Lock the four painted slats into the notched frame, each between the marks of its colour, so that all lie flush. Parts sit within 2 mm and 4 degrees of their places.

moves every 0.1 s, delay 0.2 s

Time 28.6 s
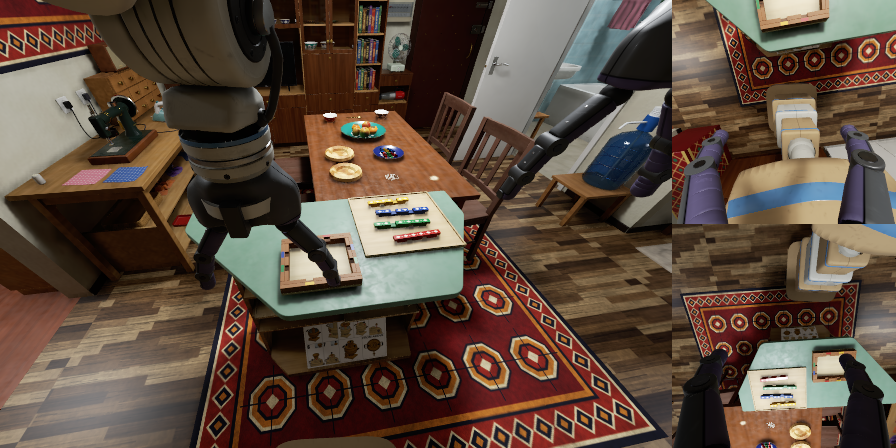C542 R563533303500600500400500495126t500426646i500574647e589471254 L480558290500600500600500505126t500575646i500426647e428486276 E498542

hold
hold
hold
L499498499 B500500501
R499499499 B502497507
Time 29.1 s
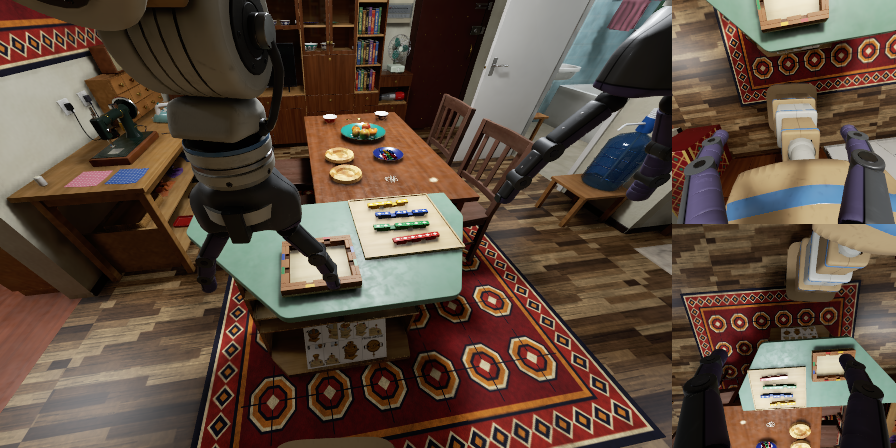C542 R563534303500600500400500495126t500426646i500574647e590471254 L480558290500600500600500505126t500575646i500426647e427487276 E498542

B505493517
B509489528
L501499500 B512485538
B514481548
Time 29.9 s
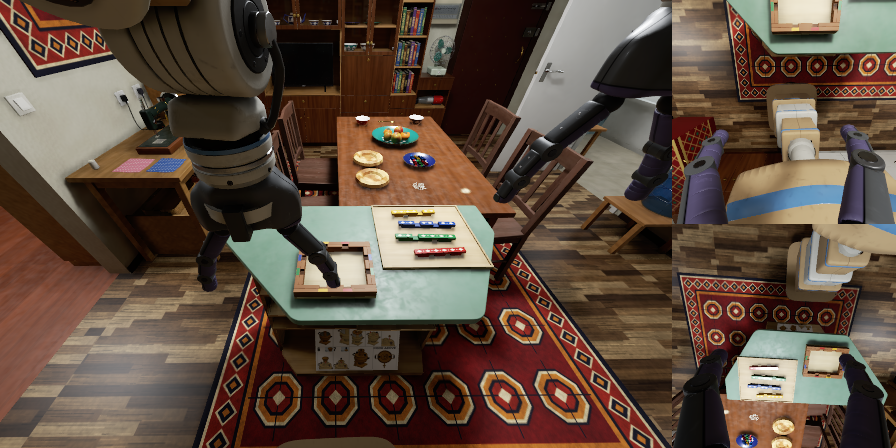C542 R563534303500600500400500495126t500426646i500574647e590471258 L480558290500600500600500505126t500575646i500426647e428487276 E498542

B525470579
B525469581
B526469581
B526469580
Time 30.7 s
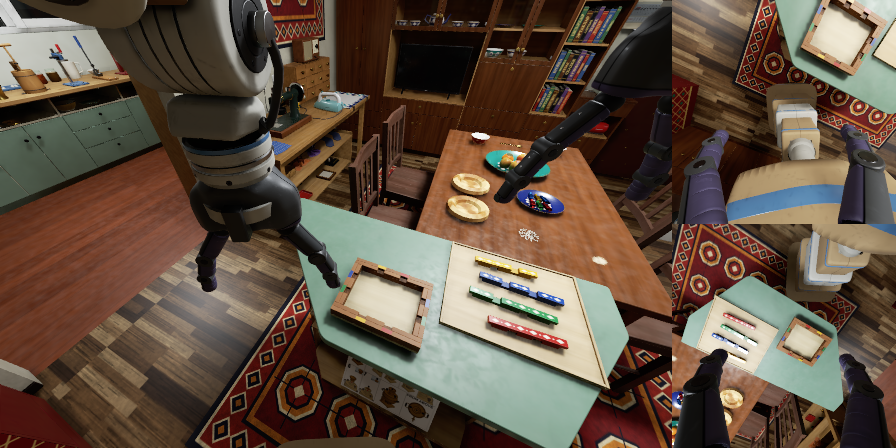C542 R563534303500600499400500495126t500426646i500574647e589471258 L480558290500600500600500505126t500575646i500426647e427487276 E498542

B516480551
B513483542
B510487533
B506491523
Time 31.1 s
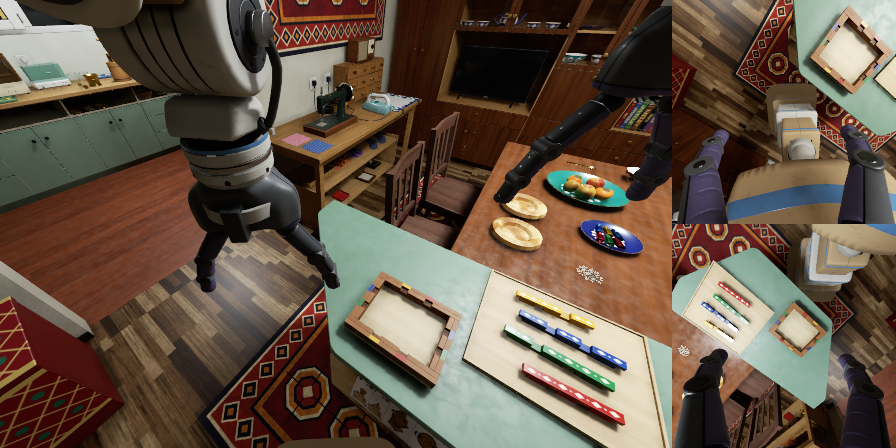C542 R563534303500600499400500495126t500426646i500574647e589471256 L479558290500600500600500505126t500575646i500426647e427487276 E498542

B503495511
hold
hold
hold
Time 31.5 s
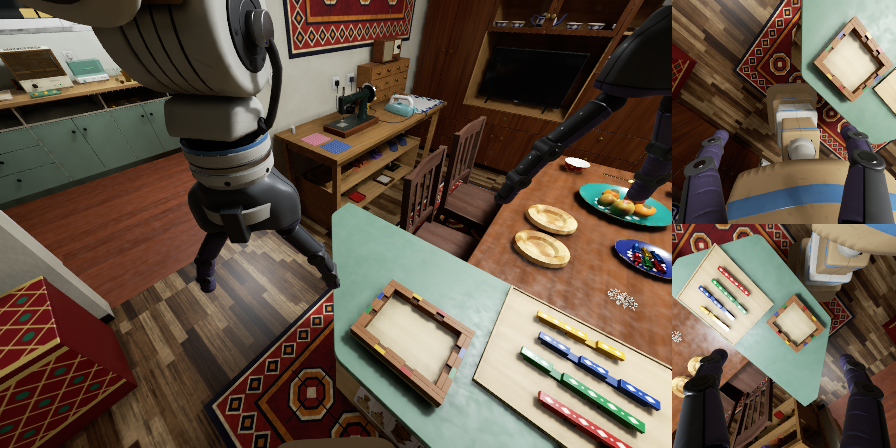C542 R563534303500600500400500495126t500426646i500574647e589471254 L479558290500600500600500505126t500575646i500426647e427487276 E498542

hold
hold
E491502
E467506
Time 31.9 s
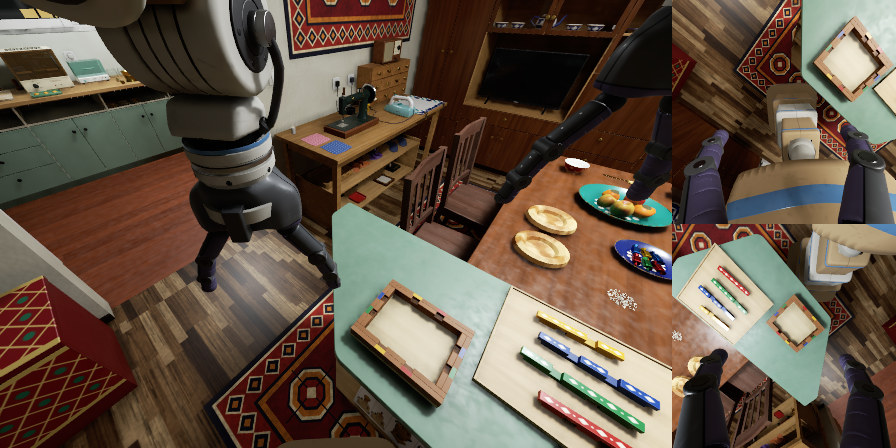C542 R563534303500600500400500495126t500426646i500574647e589471254 L480558290500600500600500505126t500575646i500426647e428487276 E498542

E434513
E401519
E376524
E364526
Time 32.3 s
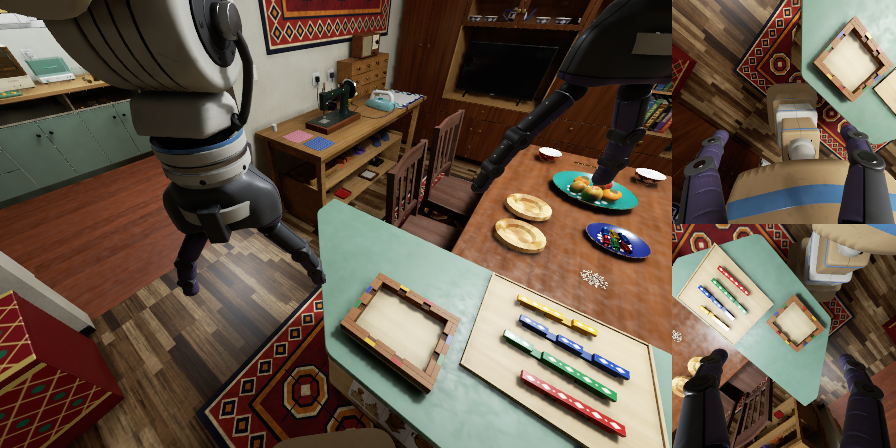C544 R550533312500600500402500479126t500426646i500574647e584471268 L470557286500600500598500521126t500575646i500426647e420486265 E489543

E370525
E390521
E422515
hold
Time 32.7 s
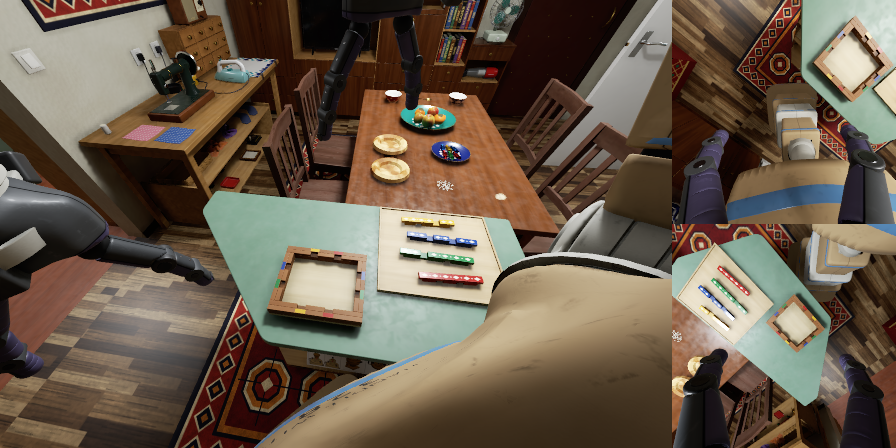C550 R497531328500600500428500431126t500426646i500574647e549468308 L443555263500600500572500569126t500575646i500426647e412484219 E457549

hold
hold
hold
hold
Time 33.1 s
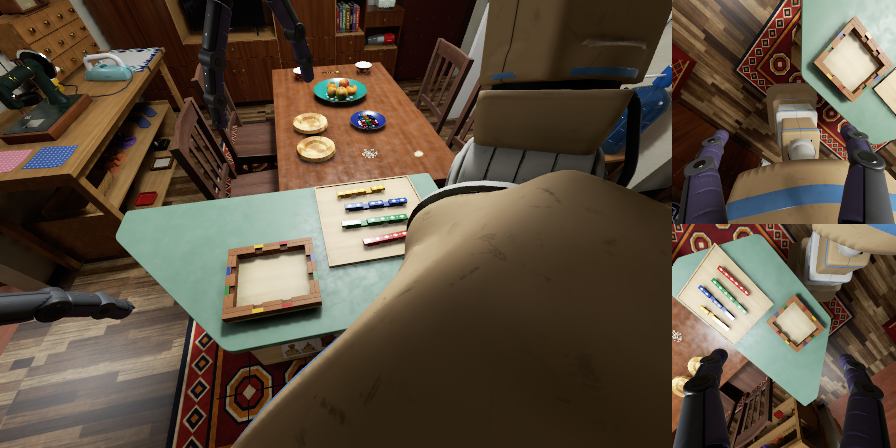C552 R477530326500600500443500418126t500426646i500574647e532467317 L437554251500600500557500582126t500575646i500426647e416483202 E445552

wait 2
R502501499t500510500i500490500 L499499495
R504504502500499500500t500512500i500488500e504501503 L496499491e498497491
R508513508500496500500t500511500i500489500e510504509 L490499484e496492480
R513523514500494500500t500508499i500490499e514509520 L485499477e495490471
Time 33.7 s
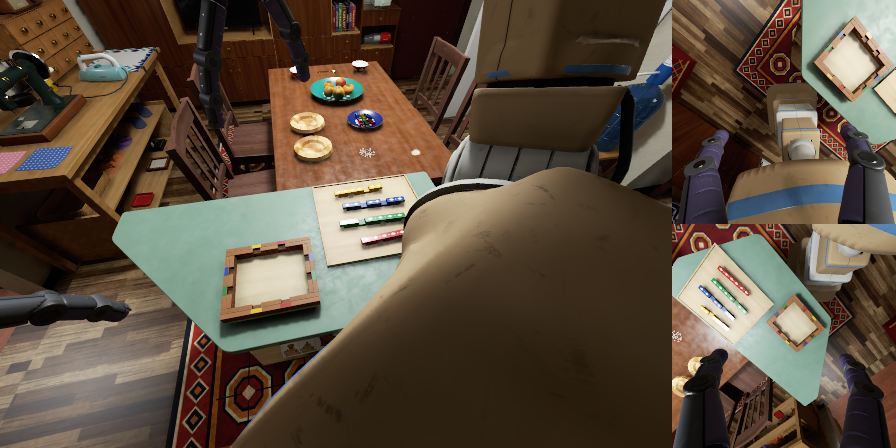C552 R477531326500600500444500417120t500431647i500568647e533468318 L436554250500600500556500583126t500575646i500426647e416482199 E445552

R519535521500492500500t500506500i500489500e518518533 L483499473e496490466
R524543527501491500500t500505500i500489500 L484499475e499491468
R526547530501490500500t500506500i500488500 L489498483e502493479
R527548531500489500500t500507500i500489500e520531535 L495498491e503495489
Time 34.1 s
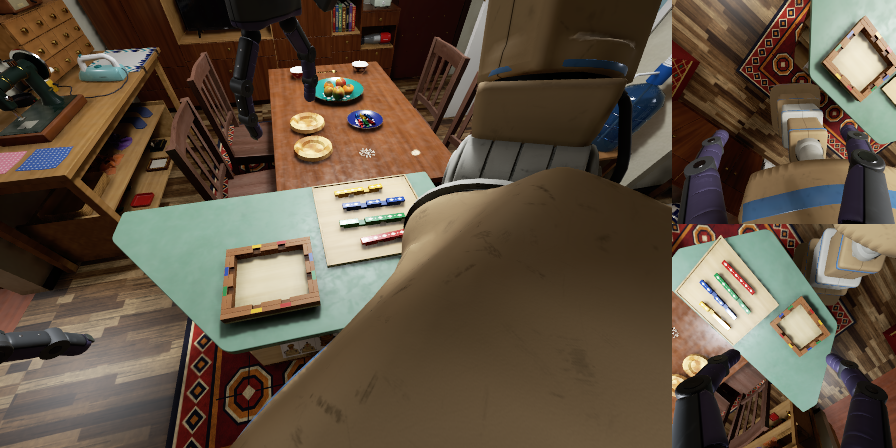C552 R483543334500600499452500412095t500442646i500554647e541474330 L430554241500600500556500583126t500575646i500426647e415478186 E445552

R527549530500489500500t500508500i500489500e519537536 L499499496
R527548530501489500500t500508500i500489500e518540532
R527548530501489500500t500508500i500495500
R527548530501489500500t500508500i500496500
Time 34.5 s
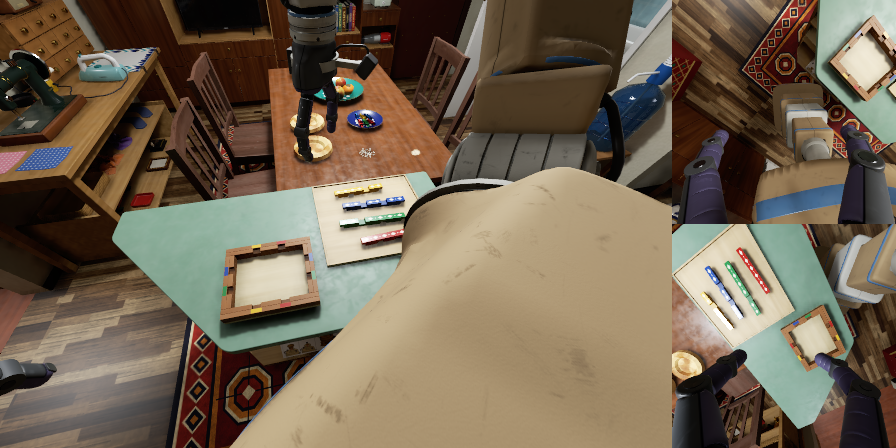C552 R494564347500600499466499406074t500451646i500541647e549490344 L428554238500600500556500583126t500575646i500426647e415477183 E445552

R527548530502489500500t500508500i500498500
R528549530502489500500t500499500
R528549530501490500500t500506499i500488498
R528548531501490500500t500504500i500499500
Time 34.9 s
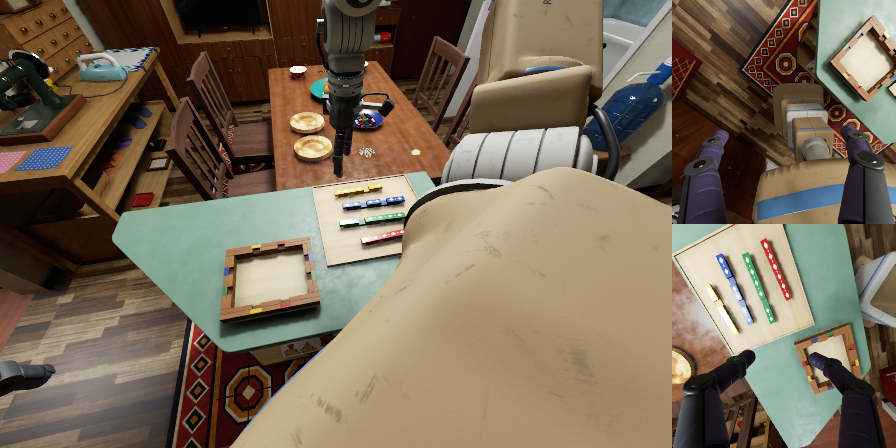C552 R505585361500600499483499402059t500461646i500536647e558508353 L428554238500600500556500583126t500575646i500426647e415477183 E445552

R528548531502489499500t500508499i500491498
R528547530502489500500t500501500i500505500e509535503
R528548530502489500500e507532502
R528546529502490500500i500506501e502525502
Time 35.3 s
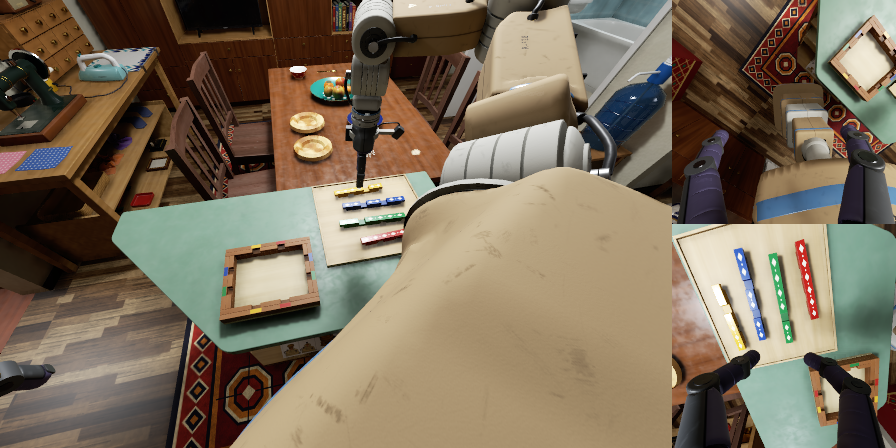C552 R516607374500600499499499400047t500466646i500529646e564524355 L428554238500600500556500583126t500575646i500426647e415476183 E445552

R525541527502491500500e497519503
R521534523501492500500e493513504
R513523515501494500500e493509504
R507511508502497501500
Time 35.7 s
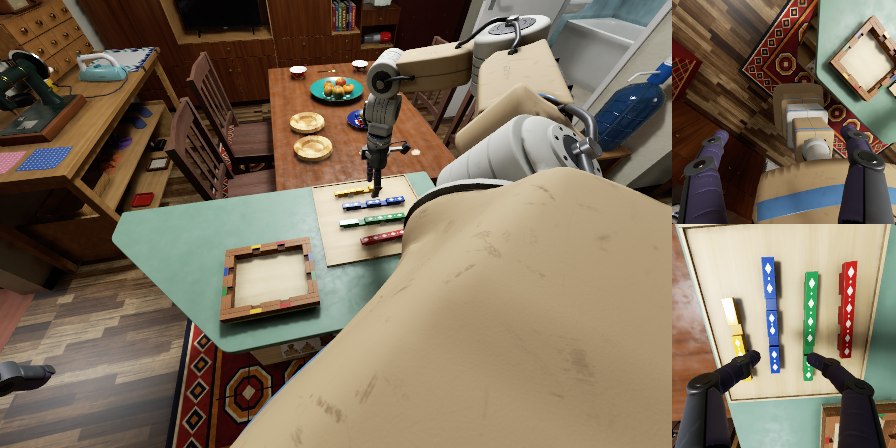C552 R528627386501600499513499401054t500464646i500535646e563533356 L427554238500600500556500583126t500575646i500426647e415477182 E445552

R503503503
hold
hold
R500498499
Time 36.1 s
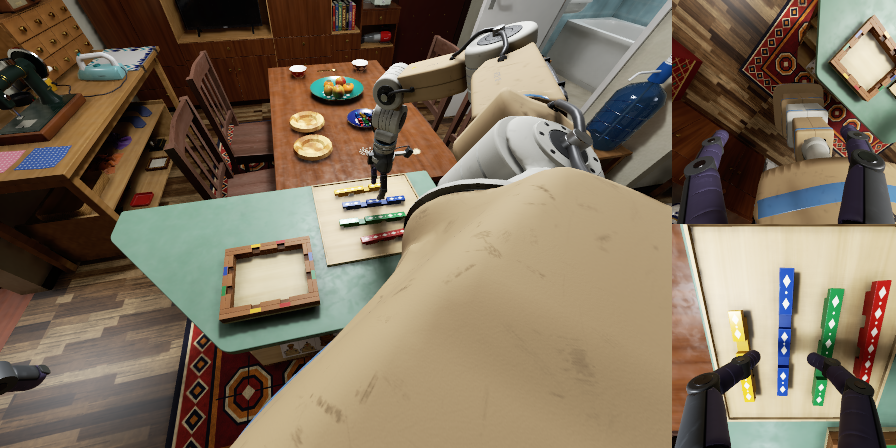C552 R530631389500600500517500401054t500464646i500535647e563533356 L428553238500600500556500583126t500575646i500426647e415476182 E445552

hold
hold
R500497498 L501498497
R500496497 L501498496
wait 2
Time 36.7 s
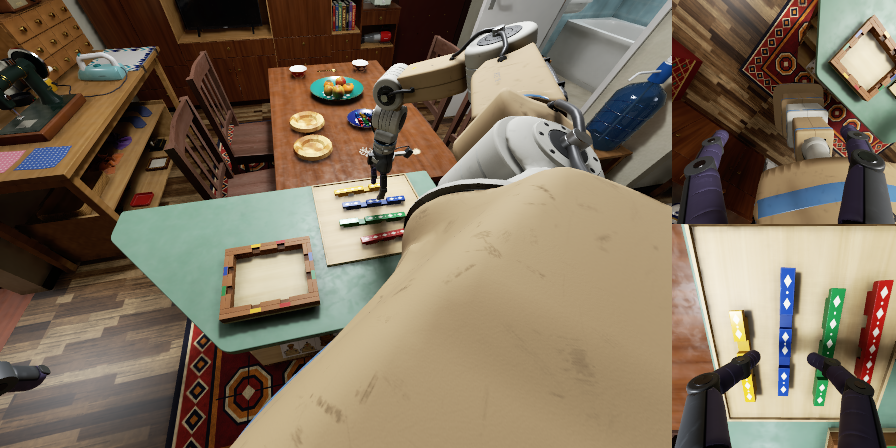C552 R530631389500600500517500401054t500464646i500535647e563533356 L428553237500600500556500583126t500575646i500426647e415476182 E445552

hold
R500503498t500505500i500495500
R499509498499499500500
R499516498t500505500i500495500
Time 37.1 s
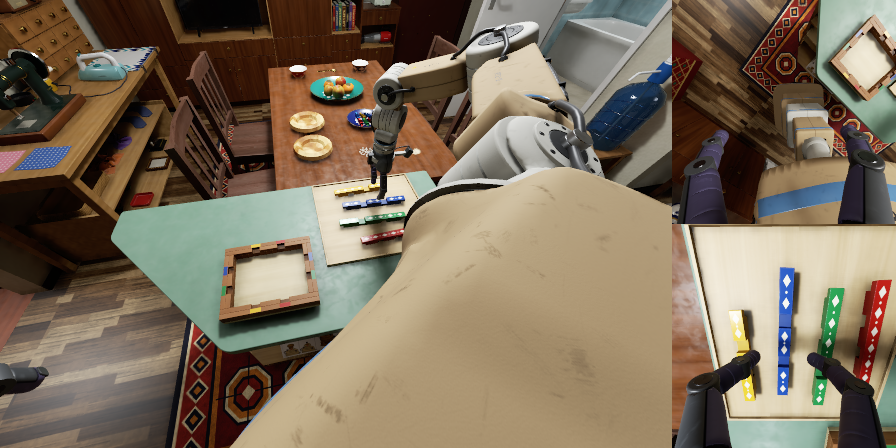C552 R530631389500600500517500401052t500465646i500534647e563533356 L428553237500600500556500583126t500575646i500426647e415476182 E445552

R500520498500500499500t500505500i500495500e490509503 Le500500501
R500521498t500505500i500495500e490512502
R501519498t500505500i500495500e492513502
R500514498t500505500i500495500
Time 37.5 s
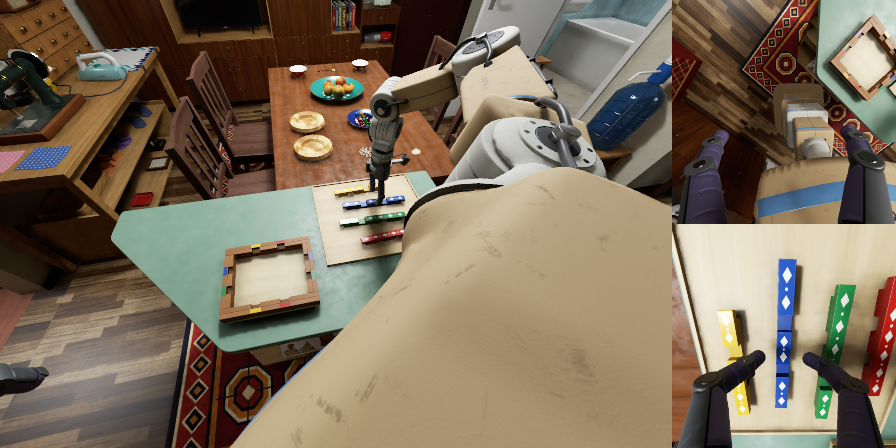C552 R530640389501600499517499401039t500472646i500528647e559537357 L428553237500600500556500583126t500575646i500426647e415476182 E445552

R500509499t500505500i500495500
R500503499t500504500i500495500
Rt500504500i500495500
Rt500504500i500495500
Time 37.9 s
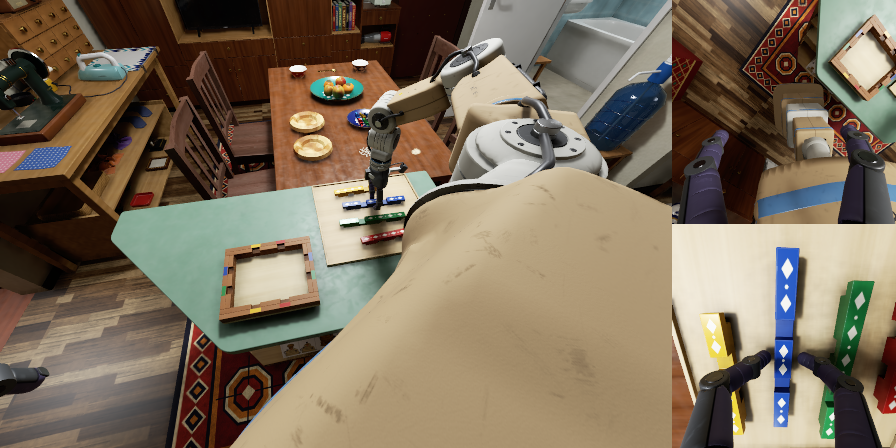C552 R530645389501600499517499401027t500478646i500522647e557539357 L428553237500600500556500583126t500575646i500426647e415476182 E445552

Rt500504500i500495500
Rt500504500i500495500
Rt500504500i500495500
Rt500504499i500494498
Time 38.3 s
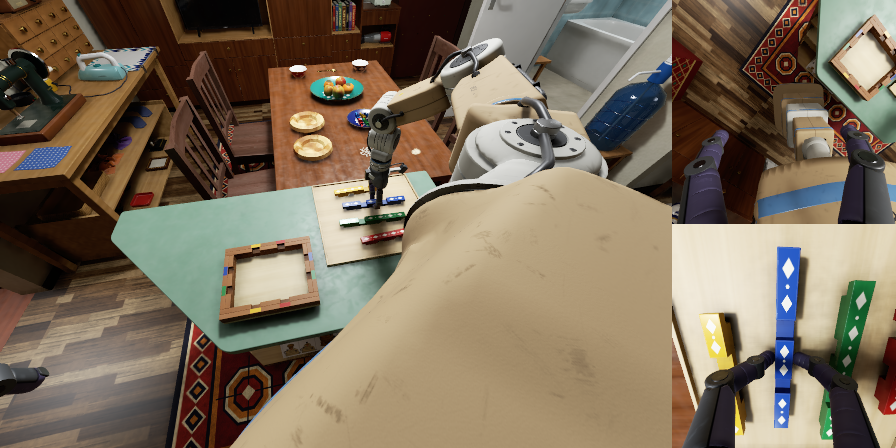C552 R530645389501600500517499401018t500483646i500517647e557539357 L428553237500600500556500583126t500575646i500426647e415476182 E445552

R500495498t500511495i500482492
R500490498t500519491i500472485
R499482498t500520490i500470484
R498475496t500520490i500470484
R492472491
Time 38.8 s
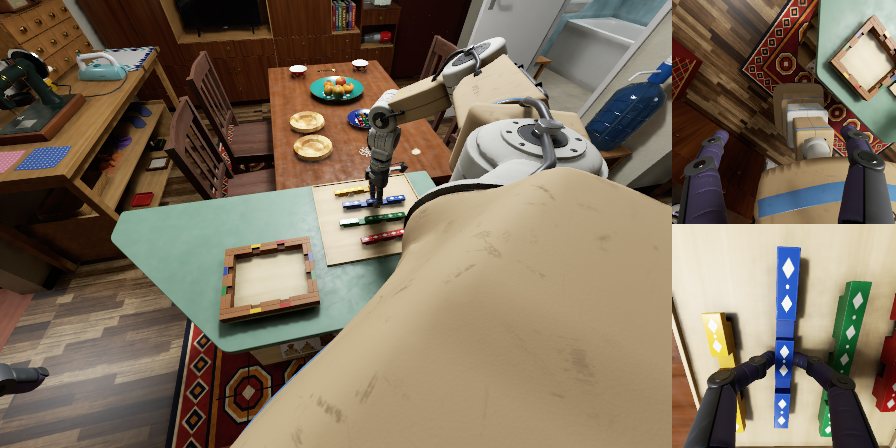C552 R530643389501600500517499401014t500484645i500515646e559538357 L428553237500600500556500583126t500575646i500426647e415476182 E445552

R482474485
R470481475500499500500
R460489468
R454494463
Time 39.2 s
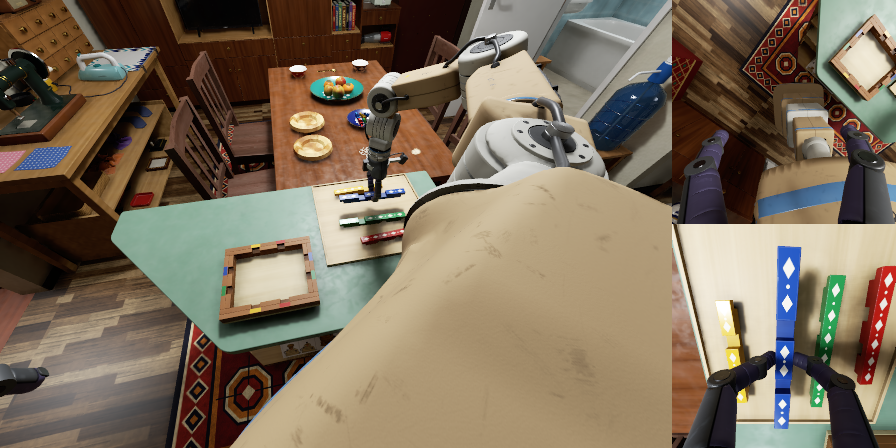C552 R524632384500600500517500401014t500485645i500515646e561535357 L428553237500600500556500583126t500575646i500426647e415476182 E445552

R451497459
R451499459500499501500e460498509
R451499459
R451498459
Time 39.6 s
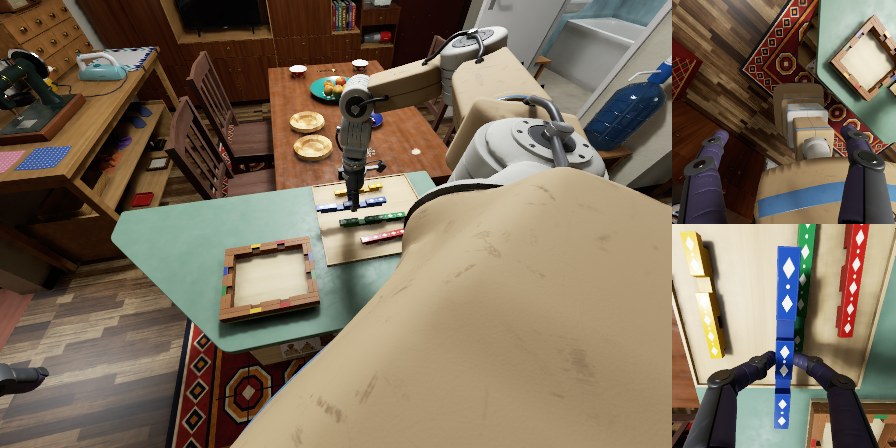C552 R505631369501600500518500402014t500485645i500515646e548535360 L428553237500600500556500583126t500575646i500426647e416476182 E445552

R450498458
R451500459499499500500
R450502459
R450505459
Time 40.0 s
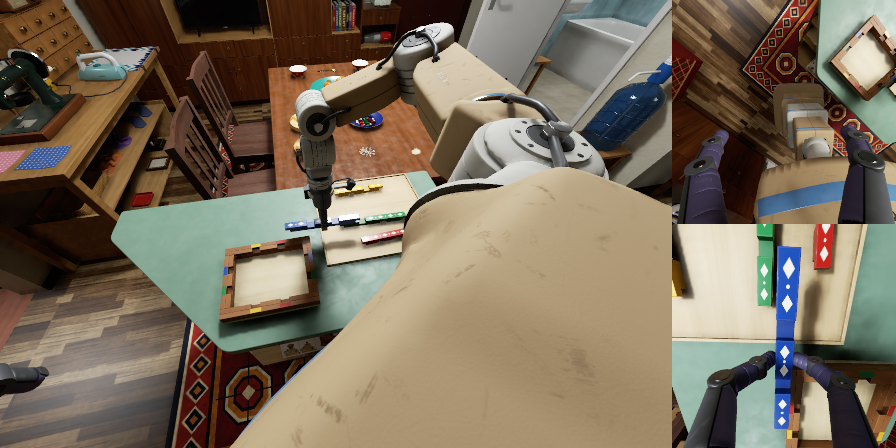C552 R484631351500600501519501402014t500485645i500515646e526536359 L428553237500600500556500583126t500575646i500426647e416476182 E445552

R452506461500499501500e447506481
R457507464e450506478
R465506471
R476503479
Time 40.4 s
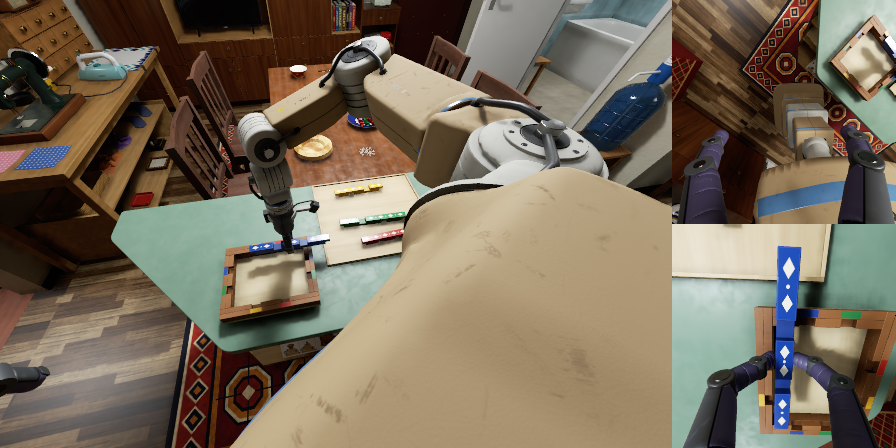C552 R463634335500600500521500402014t500485645i500515646e504539351 L428553237500600500556500583126t500575646i500426647e416476182 E445552

R487500488
R495499494
hold
hold
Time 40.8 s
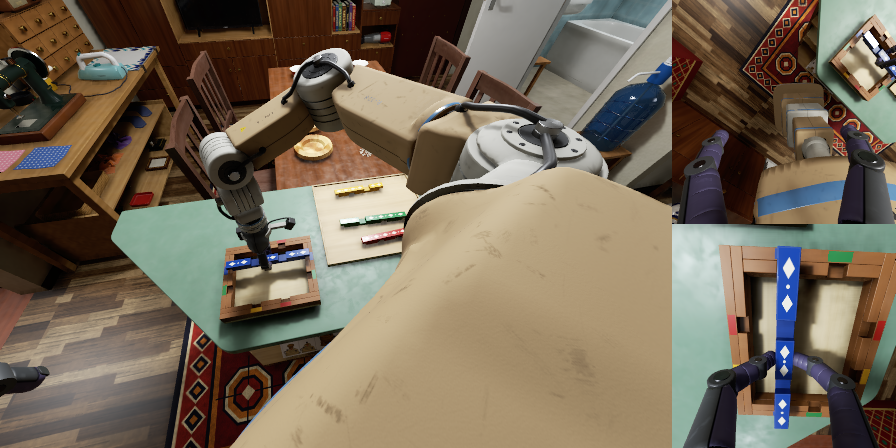C552 R454635327500600500521500402014t500485645i500515646e497540347 L428553237500600500556500583126t500575646i500426647e416476182 E445552

hold
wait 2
R502499501
hold
hold
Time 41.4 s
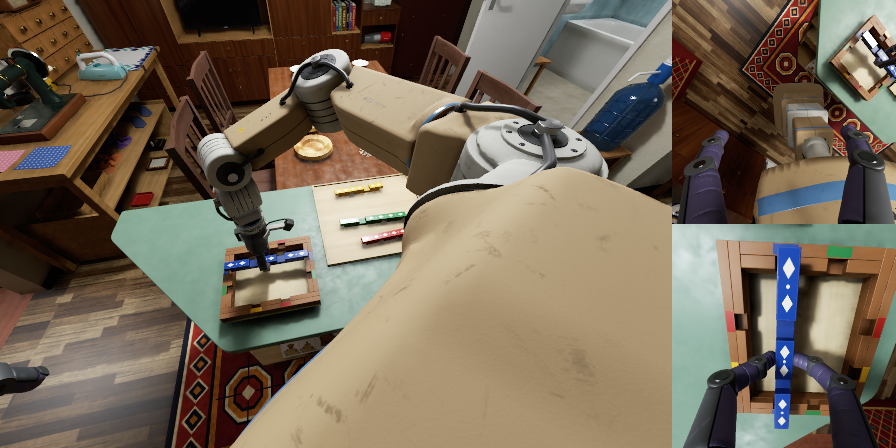C552 R454635327500600500521500402014t500485645i500515646e497540347 L428553237500600500556500583126t500575646i500426647e416476182 E445552

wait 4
R500499499
R500500500
R500502501
R500503500
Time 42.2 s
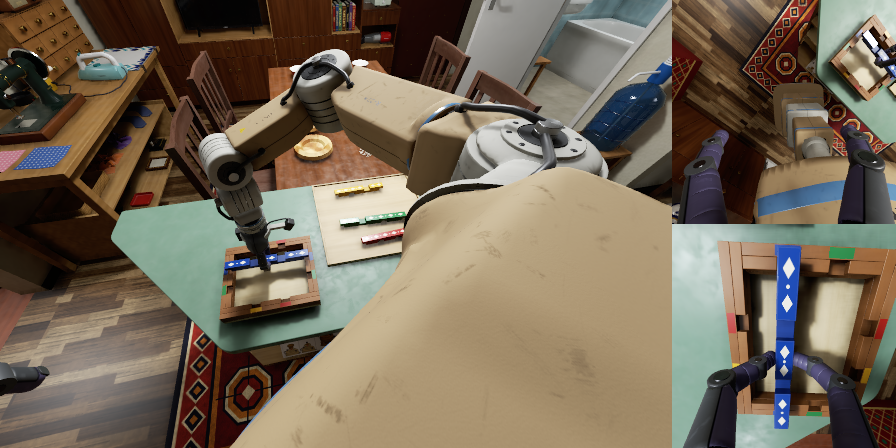C552 R454636328500600500521500402014t500485645i500515646e497540347 L428553237500600500556500583126t500575646i500426647e416476182 E445552

R501504499
R501504499
R501504499
R500504499
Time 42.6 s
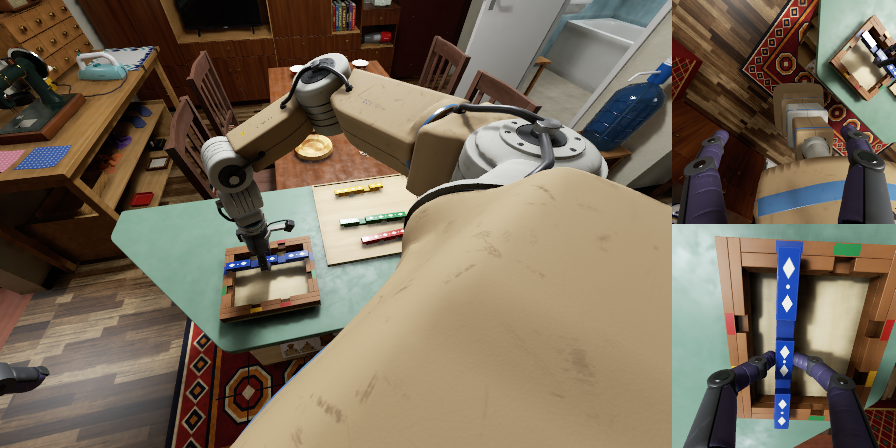C552 R454638328500600500521500402014t500485645i500515646e497542347 L428553237500600500556500583126t500575646i500426647e416476182 E445552

R500503499
R501503499
R501504499
R501504499
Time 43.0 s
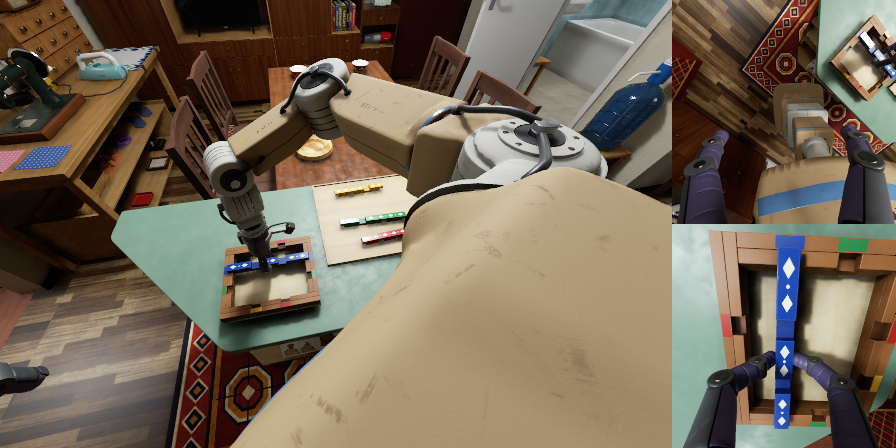C552 R454640328500600500521500402014t500485645i500515646e496543346 L428553237500600500556500583126t500575646i500426647e416476182 E445552

R501504499
R501504499
R500502499
hold
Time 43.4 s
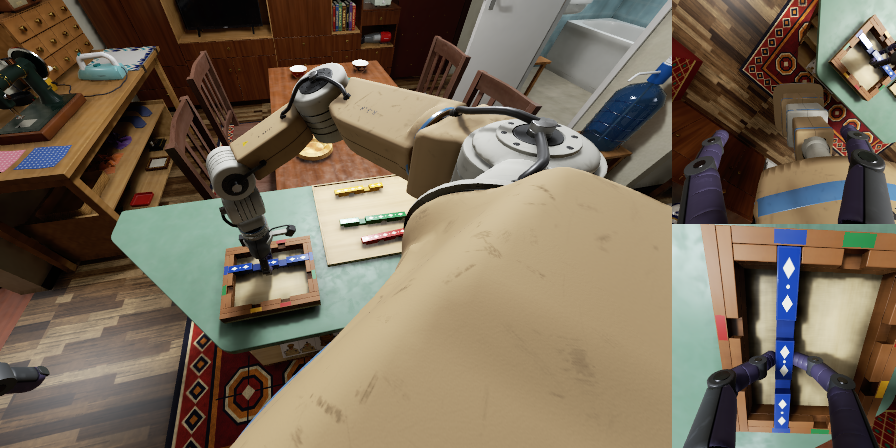C552 R454643328500600500521500402014t500485645i500515646e496545346 L428553237500600500556500583126t500575646i500426647e416476182 E445552

hold
Rt500515494i500477490
R501498499t500505498i500492497
R501495499t500499500i500501500
R501490500t500497500i500503500
R501482500t500495500i500504500
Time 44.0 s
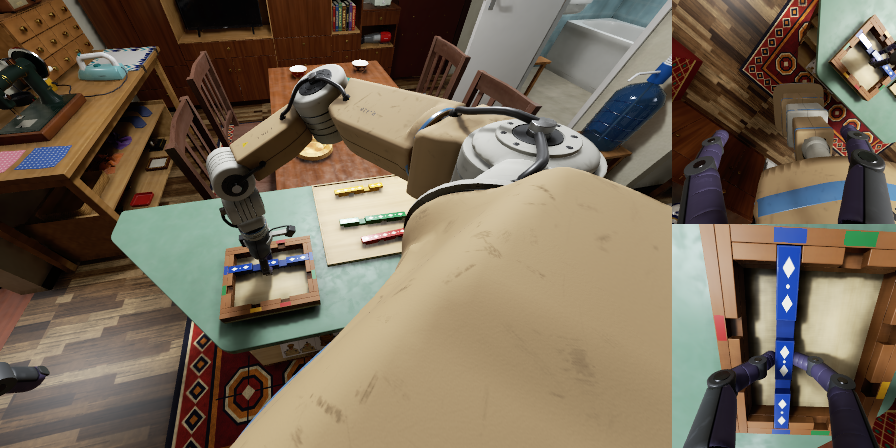C552 R454642328500600500521500402015t500484645i500516646e496544346 L428553237500600500556500583126t500575646i500426647e416476182 E445552

R503477501t500482500i500517500
R509476508i500518500
R516478517t500488500i500513500
R526486528
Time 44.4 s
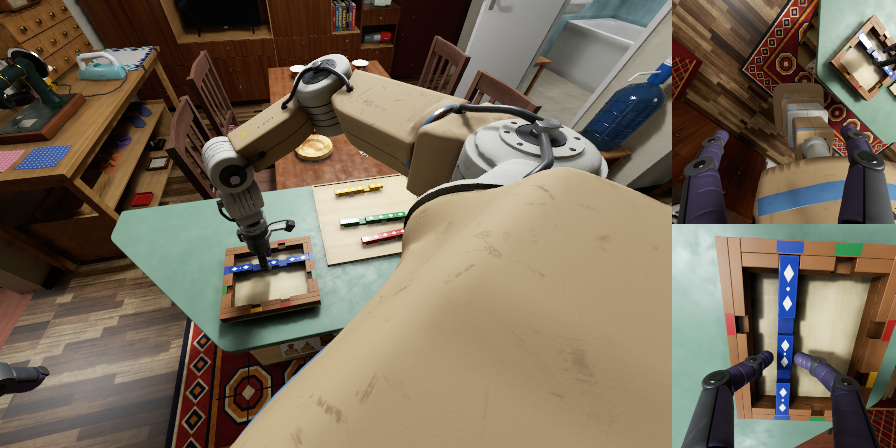C552 R455635329499600500521500402037t500472646i500526647e499539349 L428553237500600500556500583126t500575646i500426647e416476182 E445552

R534494538
R539498545500499500500e541493517
R543499548
R542498547
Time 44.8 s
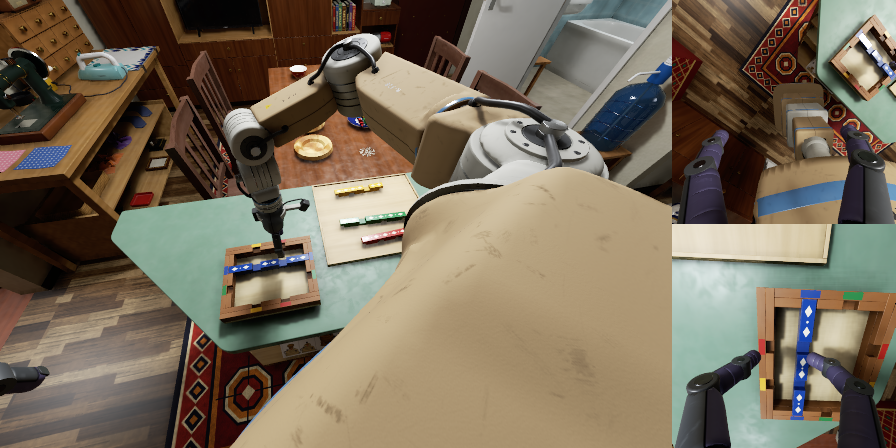C552 R466631343499600500521500402053t500465646i500535646e515536357 L428553237500600500556500583126t500575646i500426647e416476182 E445552

R543499547
R542498547501499499500
R542498547
R543498548
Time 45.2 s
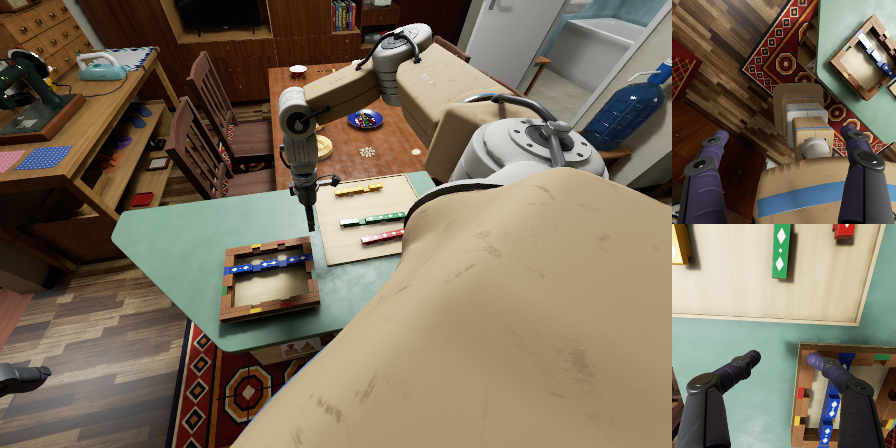C552 R484631364499600500522500402053t500465646i500535646e533535360 L428553237500600500556500583126t500575646i500426647e416476182 E445552

R542499547
R541498546501499500500
R541498546e505499500
R537498541
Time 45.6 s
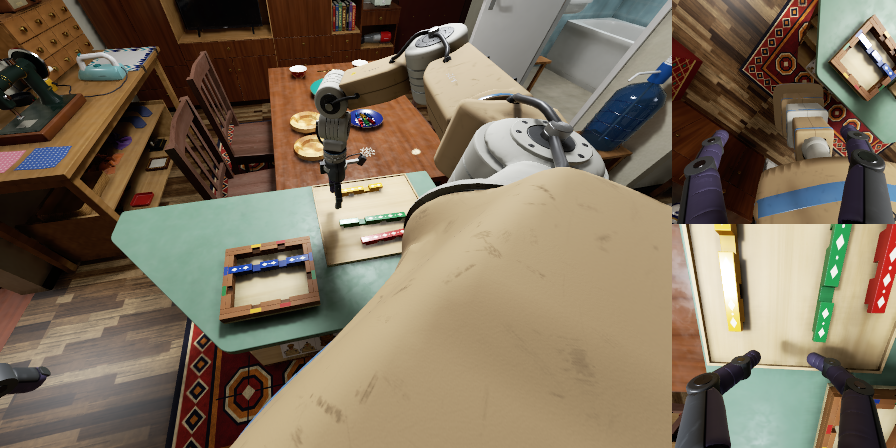C552 R502631385500600500523500403053t500465646i500535646e543535360 L428553237500600500556500583126t500575646i500426647e415476182 E445552

R530497535 L500499498
R521498522
R511498512
R505498504
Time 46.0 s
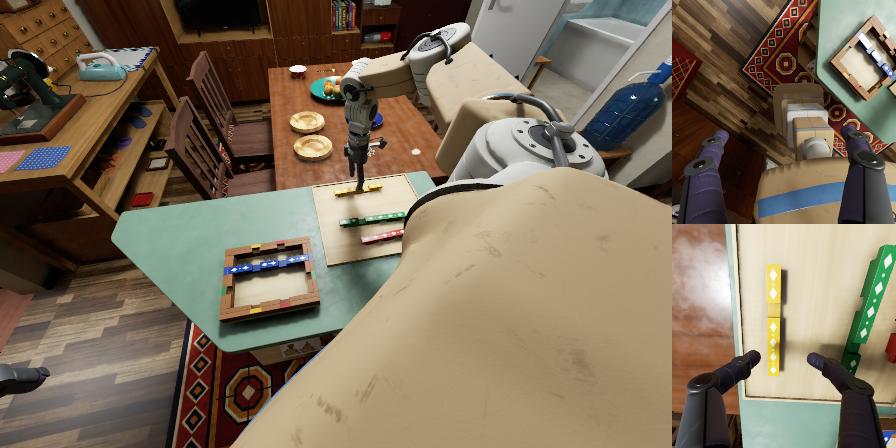C552 R516631402499600500523500403053t500465646i500535646e542536360 L428553237500600500556500583126t500575646i500426647e415476182 E445552

hold
hold
hold
hold
